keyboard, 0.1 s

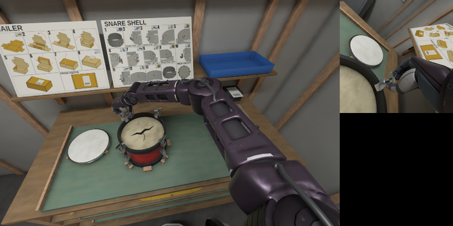R -232 486 469, -7 97 24, -97 -12 20, 19, tips 18 23 105, 19 57 106, 5 53 105, -8 34 55, -18 33 50. Base. Head -22 46. Camera 704, 0 72 69, 100 0 0

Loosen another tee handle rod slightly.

> d1 i1 q4 x16 thumb -1 0 0
